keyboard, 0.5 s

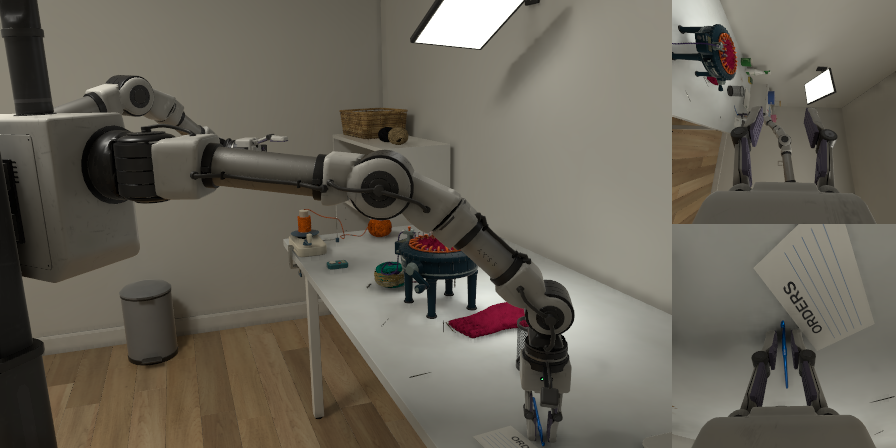R 311 566 859, 2 100 6, -98 0 22, 18. L -151 182 1605, 91 0 -40, -1 -100 -1, 54. Camera 582, -1 24 97, 100 4 0

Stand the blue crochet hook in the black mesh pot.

R> x18
